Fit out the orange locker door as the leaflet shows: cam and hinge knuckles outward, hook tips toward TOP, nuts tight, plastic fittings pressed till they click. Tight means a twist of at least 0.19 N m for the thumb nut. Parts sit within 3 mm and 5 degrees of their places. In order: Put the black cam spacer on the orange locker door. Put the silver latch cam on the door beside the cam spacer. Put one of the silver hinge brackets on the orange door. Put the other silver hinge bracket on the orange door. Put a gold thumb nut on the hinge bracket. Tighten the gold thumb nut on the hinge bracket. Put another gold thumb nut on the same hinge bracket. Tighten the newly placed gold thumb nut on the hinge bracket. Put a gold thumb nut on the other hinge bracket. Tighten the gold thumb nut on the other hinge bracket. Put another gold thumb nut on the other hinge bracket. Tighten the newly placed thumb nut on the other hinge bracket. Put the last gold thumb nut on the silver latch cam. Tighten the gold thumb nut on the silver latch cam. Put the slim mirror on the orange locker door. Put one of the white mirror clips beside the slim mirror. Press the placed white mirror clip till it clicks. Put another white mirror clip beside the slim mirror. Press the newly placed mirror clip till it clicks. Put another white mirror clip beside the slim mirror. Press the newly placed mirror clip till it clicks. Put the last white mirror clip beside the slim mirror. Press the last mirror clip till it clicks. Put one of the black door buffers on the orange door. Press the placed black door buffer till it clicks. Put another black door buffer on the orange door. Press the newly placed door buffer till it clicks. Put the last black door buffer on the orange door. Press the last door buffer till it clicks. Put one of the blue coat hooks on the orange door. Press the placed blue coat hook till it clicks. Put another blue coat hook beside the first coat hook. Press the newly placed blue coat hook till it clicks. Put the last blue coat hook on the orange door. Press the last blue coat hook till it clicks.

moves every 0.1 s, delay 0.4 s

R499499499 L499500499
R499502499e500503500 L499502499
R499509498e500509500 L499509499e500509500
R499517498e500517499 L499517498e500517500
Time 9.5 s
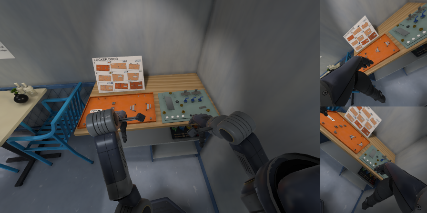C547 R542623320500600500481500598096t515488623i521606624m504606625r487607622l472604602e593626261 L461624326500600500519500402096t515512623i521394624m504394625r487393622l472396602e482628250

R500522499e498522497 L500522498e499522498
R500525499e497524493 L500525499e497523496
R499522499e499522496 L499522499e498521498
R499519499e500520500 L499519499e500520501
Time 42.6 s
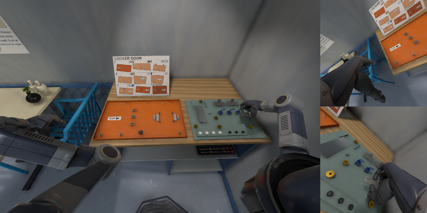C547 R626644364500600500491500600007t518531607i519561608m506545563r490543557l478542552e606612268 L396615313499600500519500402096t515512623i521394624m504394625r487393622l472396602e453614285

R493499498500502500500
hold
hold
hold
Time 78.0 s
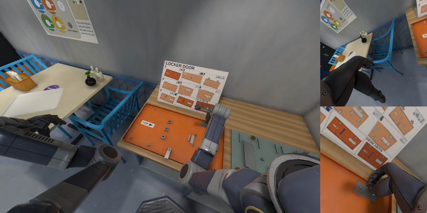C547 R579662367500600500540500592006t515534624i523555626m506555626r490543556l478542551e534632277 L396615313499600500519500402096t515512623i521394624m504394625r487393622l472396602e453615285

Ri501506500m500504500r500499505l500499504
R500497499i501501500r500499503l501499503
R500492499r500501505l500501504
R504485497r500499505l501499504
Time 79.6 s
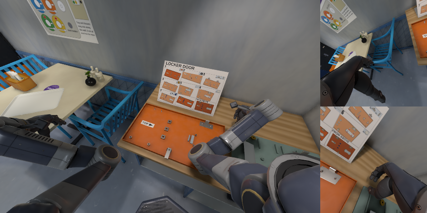C547 R618642349499600500539500592020t515529624i524564625m506564625r490540566l479539559e551624296 L396615313499600500519500402096t515512623i521394624m504394625r487393622l472396602e453615285

R562499470e551478501
R561499471500499499500e551476496
R558500472e550476489
R553503473e546478484
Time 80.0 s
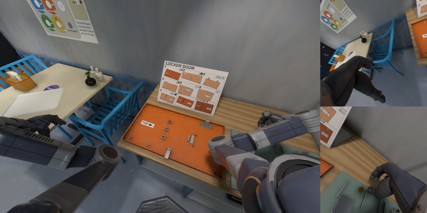C547 R642643337499600500538501592020t515529624i524564625m506564625r490540566l479539559e566619299 L396615313499600500519500402096t515512623i521394624m504394625r487393622l472396602e453615285

R546506477e540480481
R539509481e534482479
R533510484e529482479
R524511488
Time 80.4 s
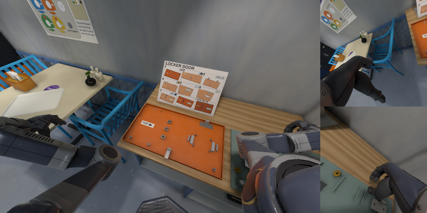C547 R672643324500600499537501593020t515529624i524564625m506564625r490540566l479539559e594606295 L396615313499600500519500402096t515512623i521394624m504394625r487393622l472396602e453615285

R514513493
R506513496
R501510498
R499506499
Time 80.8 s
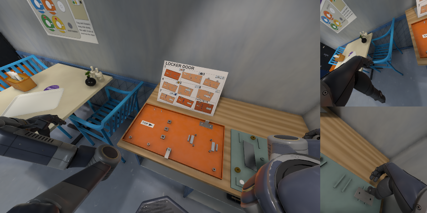C547 R688647316500600499537501593020t515529624i524564625m506564625r490540566l479539559e606599288 L396615313499600500519500402096t515512623i521394624m504394625r487393622l472396602e452615285

hold
hold
hold
hold
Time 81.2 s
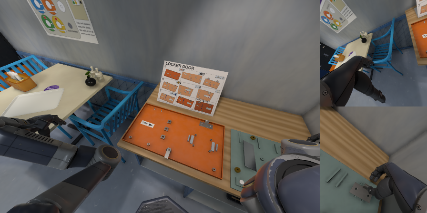C547 R692653315500600499537501593020t515529624i524564625m506564625r490540566l479539559e609598283 L396615314499600500519500402096t515512623i521394624m504394625r487393622l472396602e452615285

hold
R498498499
hold
R498499500
hold
R499499499
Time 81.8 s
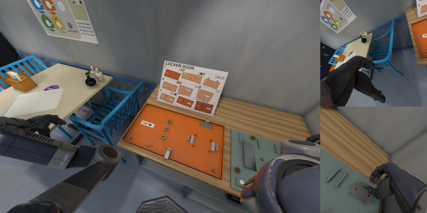C547 R692653314500600499537500593020t515529624i524564625m506564625r490540566l479539559e609598283 L396615314499600500519500402096t515512623i521394624m504394625r487393622l472396602e453615285

hold
R499502498
R499505497
R498508497501500500500
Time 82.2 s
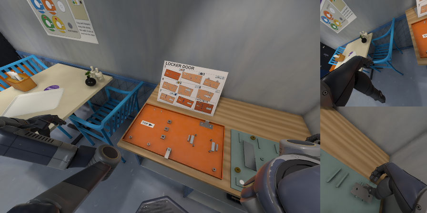C547 R691653315500600499537500593020t515529624i524564625m506564625r490540566l479539559e609598283 L396615314499600500519500402096t515512623i521394624m504394625r487393622l472396602e453615285

R498509497
R498508497
R499504498
R499501499
hold
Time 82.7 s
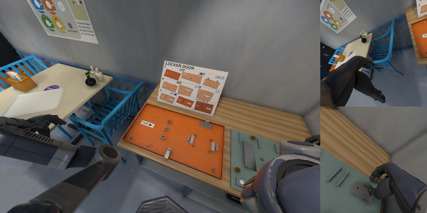C547 R691656314500600500537500593020t515529624i524564625m506564625r490540566l479539559e609599283 L396615314499600500519500402096t515512623i521394624m504394625r487393622l472396602e453615285

hold
R499499498t500504500i500496500m500496500
R500500497
Rt500504500i500496500m500496500
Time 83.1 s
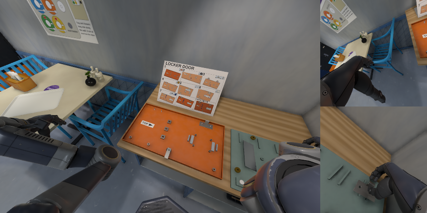C547 R691658314500600500537500593020t515529624i524564625m506564625r490540566l479539559e609600282 L396615314499600500519500402096t515512623i521394624m504394625r487393622l472396602e453615285

R499499499t500504500i500495500m500496500
Rm500496500
Rt500504500i500495500m500496500
Rt500499500i499500500m500498500
Rt501508497i499497498m500497498r500500499l500500499
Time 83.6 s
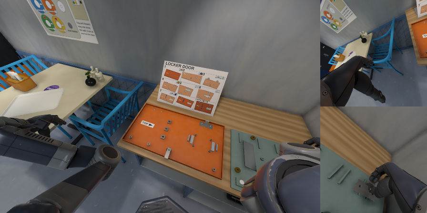C547 R691659313500600500538500593010t515534624i524559625m506559625r490540566l479539559e609600282 L396615314499600500519500402096t515512623i521394624m504394625r487393622l472396602e452615285

Rt502517494i498493497m500494497r500500497l500500498
Rt503523491i498490496m499491495l501500497
Rr500500497
Rt502520492i498489496m499490495r500500497l501501497
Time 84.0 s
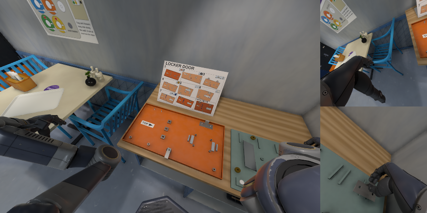C547 R691659313500600500537500593007t515535624i524557625m506557625r490540566l479539559e609600282 L396615314499600500519500402096t515512623i521394624m504394625r487393622l472396602e453615285

Rr500500497
Rr500500497l500500498
Rr500500497l500500498
R499498499
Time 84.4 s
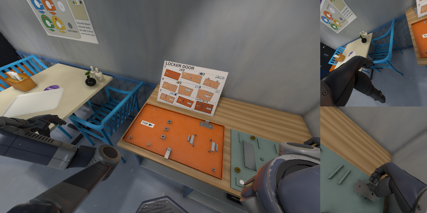C547 R691659313500600500537500593005t515537624i523557625m506557625r490540562l479539556e609600282 L396615314499600500519500402096t515512623i521394624m504394625r487393622l472396602e452615285

R499494499
R498488500m500491496r500501498l500501498
R488482504
R476478509
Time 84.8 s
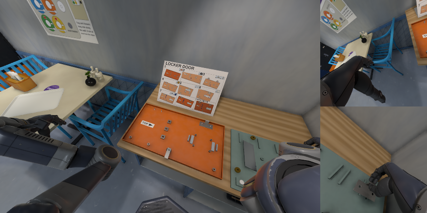C547 R691659313500600500537500593005t515537624i523556625m506556625r490540559l479540553e609600282 L396615314499600500519500402096t515512623i521394624m504394625r487393622l472396602e452615285

R462476515r499501499l500501499
R452475520
R443482524500500501500e453521525
R437491526r500502499e448522520
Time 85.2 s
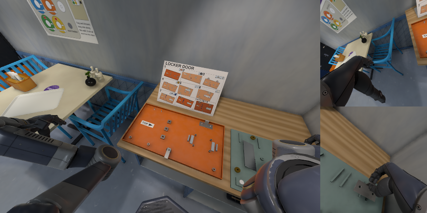C547 R687653315500600500538499593005t515537624i524556625m506557625r490541557l479541551e606601285 L396615314499600500519500402096t515512623i521394624m504394625r487393622l472396602e452615285

R435497527
R435499527
R435500527
R435499528
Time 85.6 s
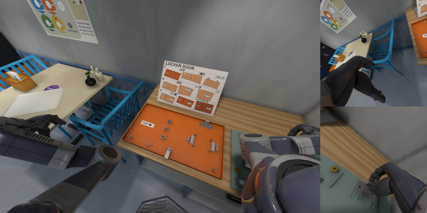C547 R666644325501600500538499593005t515537624i524556625m506557625r490542556l478541551e588610296 L396615313499600500519500402096t515512623i521394624m504394625r487393622l472396602e453615285

R435499528e453514489
R435499527e456512486
R435499527e461511482
R435500527e467509481
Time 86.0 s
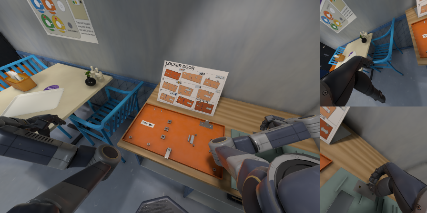C547 R637644337501600500538499593005t515537624i524556625m506557625r490543555l478542551e564621298 L396615313499600500519500402096t515512623i521394624m504394625r487393622l472396602e453615285

R435500528e471506482
R435499528e475503485
R435499528e477500489
R436499527
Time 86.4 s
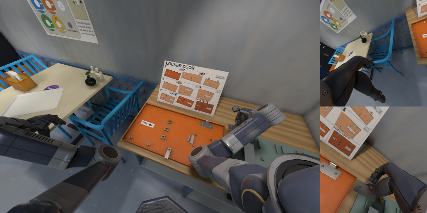C547 R608644350500600500538500593005t515537624i524556625m506557625r490543555l478542551e545627291 L396615313499600500519500402096t515512623i521394624m504394625r487393622l472396602e453615285

R436499527
R436499528
R436499528
R436499527
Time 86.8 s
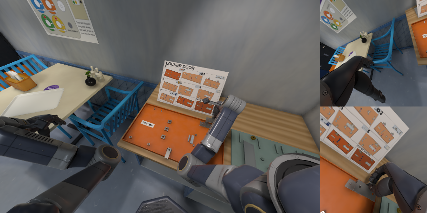C547 R580644363500600500538500593005t515537624i524556625m506557625r490543555l478542551e533629283 L396615313499600500519500402096t515512623i521394624m504394625r487393622l472396602e453615285

R436499527
R437499527e478480513
R439500526
R442502524
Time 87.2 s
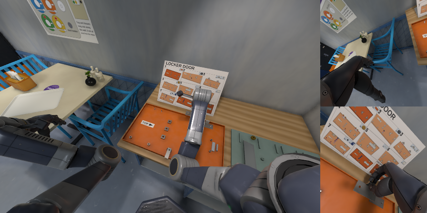C547 R551644375500600500538500593005t515537624i524556625m506557625r490543555l478542551e524626282 L396615313499600500519500402096t515512623i521394624m504394625r487393622l472396602e453615285

R449507522
R456511519
R464513515
R471513512
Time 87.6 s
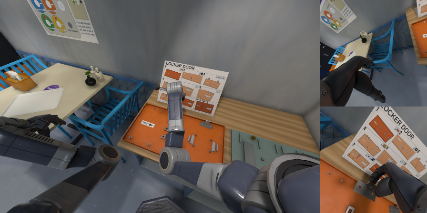C547 R523644387500600500538500593005t515537624i524556625m506557625r490543555l478542551e516618287 L396615313499600500519500402096t515512623i521394624m504394625r487393622l472396602e453615285

R482515507500499501500
R492516503
R498513500
R501507499
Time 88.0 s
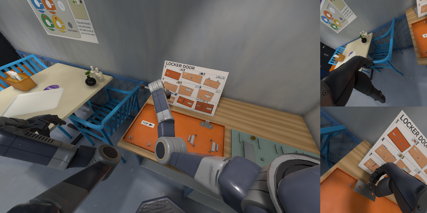C547 R504650396500600500538500593005t515537624i524556625m506557625r490543555l478542551e512610294 L396615313499600500519500402096t515512623i521394624m504394625r487393622l472396602e453615285

R502503499
hold
hold
hold
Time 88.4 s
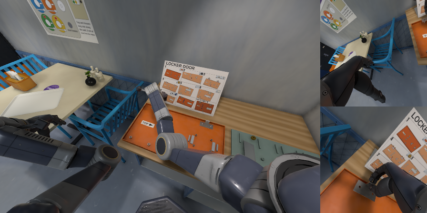C547 R500656397500600500537500593005t515537624i524556625m506557625r490543555l478542551e513608296 L396615313499600500519500402096t515512623i521394624m504394625r487393622l472396602e453615285

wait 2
R502499498
hold
R502499499
hold
R501499499t501520492i498491496m499490495
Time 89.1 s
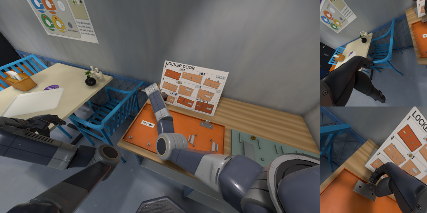C547 R500657397500600500537500593005t515537624i524556625m506557625r490543555l478542551e513608296 L396615313499600500519500402096t515512623i521394624m504394625r487393622l472396602e453615285

hold
hold
hold
hold
R501500499500502500500
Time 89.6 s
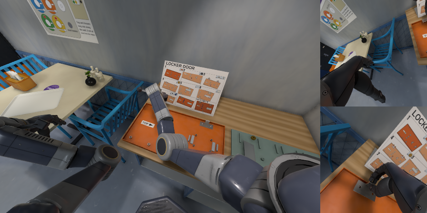C547 R501657397500600500537500593005t515537624i523556625m506557625r490543555l478542551e513608296 L396615313499600500519500402096t515512623i521394624m504394625r487393622l472396602e453615285

R501502499
R501503499500501500500
R501504499
R501503499
R501502499
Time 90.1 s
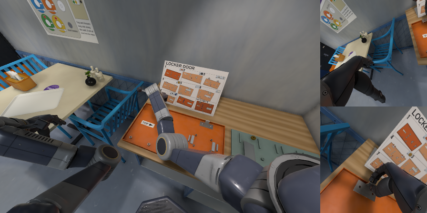C547 R501657397500600500538500592005t514537624i523556625m506557625r490543555l478542551e513608297 L396615313499600500519500402096t515512623i521394624m504394625r487393622l472396602e453615285

R501501499
hold
hold
R501502498
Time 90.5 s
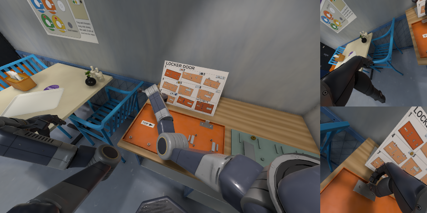C547 R501659398500600500539500592005t514537624i523556625m506557625r490543555l478542551e513608297 L396615313499600500519500402096t515512623i521394624m504394625r487393622l472396602e453615285

R501505498
R501506499
R500504499
R500502499
R501500499
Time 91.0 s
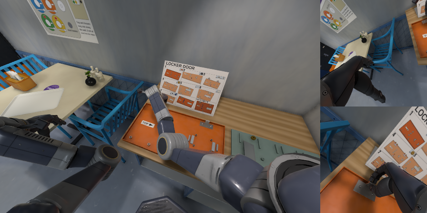C547 R501660397500600500539500592005t514537624i523556625m506557625r490543555l478542551e514609297 L396615313499600500519500402096t515512623i521394624m504394625r487393622l472396602e453615285

hold
hold
Rt501510497i500495499m500495498
Rt501500500i500500501m500499500
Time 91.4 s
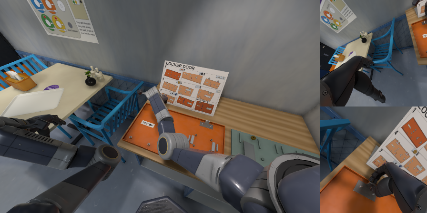C547 R501662398500600500539500592005t514537624i523556625m506557625r490543555l478542551e514609297 L396615313499600500519500402096t515512623i521394624m504394625r487393622l472396602e453615285

Rt500499500i500501500m500501500
Rt500498500i499503500m500503500
Rt500497499i500504499m500504499
hold
Rt500498500m500503500r500499501l500500501
Rt500498501i500502501r500498504l500499503
R501496499r500497505l501497504
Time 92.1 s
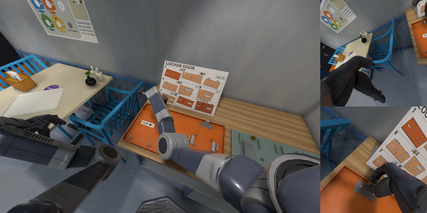C547 R501662398500600500539500592010t515534624i523559625m506559625r490543555l478542551e514609297 L396615313499600500519500402096t515512623i521394624m504394625r487393622l472396602e453615285

R501491499r500499506l501498505
R500481498i500501500m500501501l500499503
R500470498501500500500r500500502l500500502
R508466495r500500502l500500502e492497497
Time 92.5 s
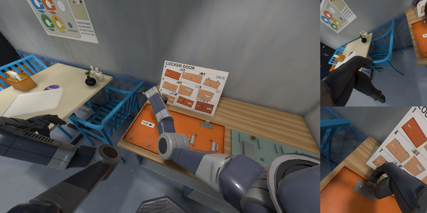C547 R501662398500600500539500592017t515531624i523562626m506562625r490541559l478540553e514609297 L396615313499600500519500402096t515512623i521394624m504394625r487393622l472396602e453615285

R523468490r500500502l501500502
R532478485r500500502
R535489484r500500502l501500502
R531495486
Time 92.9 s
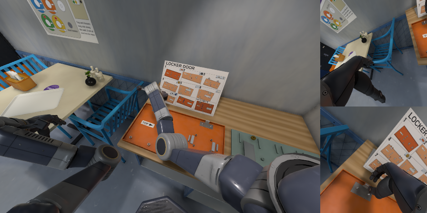C547 R502650397500600501539499592018t515531624i523563626m506563626r490541563l478539557e512608296 L396615313499600500519500402096t515512623i521394624m504394625r487393622l472396602e453615285

R526497489l500500501
R519498492
R512499494
R506499496
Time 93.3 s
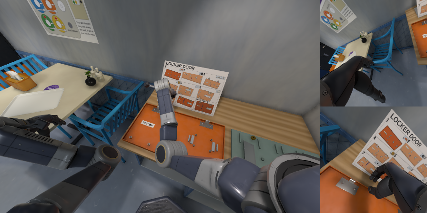C547 R514644392500600501539499592018t515531624i523563626m506563626r490541565l479539559e512613291 L396615313499600500519500402096t515512623i521394624m504394625r487393622l472396602e453615285

hold
R501499499
hold
hold
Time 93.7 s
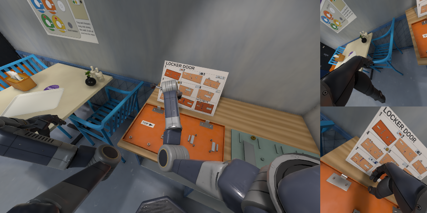C547 R521644389500600501539500592018t515531624i523563626m506563626r490541566l479539560e514616289 L396615313499600500519500402096t515512623i521394624m504394625r487393622l472396602e453615285

Rt500498500i500502500m500499499
Rt500490502i499512502m499493494
Rt500475502i497527502m499481476
Rt501465500i494535499m499483462
Rt501468497i493529496m501492462
Rm501497477
hold
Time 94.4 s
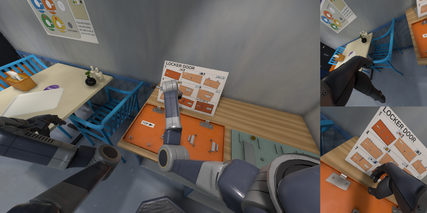C547 R521644388500600500539500592025t514524626i523571627m506558621r490541566l479539560e514616289 L396615313499600500519500402096t515512623i521394624m504394625r487393622l472396602e453615285

Rm500499495
hold
Rt500504501i500498500
R504498498t499514501i499490501
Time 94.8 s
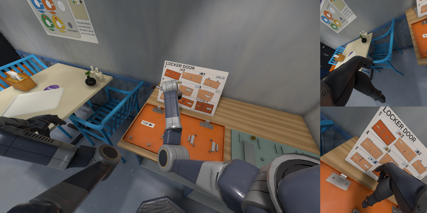C547 R521644388500600500539500592070t515489624i516604624m506543579r490541566l479539560e514616289 L396615313499600500519500402096t515512623i521394624m504394625r487393622l472396602e453615285

R509496495t499515501i499488501
R518493491t500512500i500490500
R527489487t500512500i500490500
R540487482t500513500i500490500
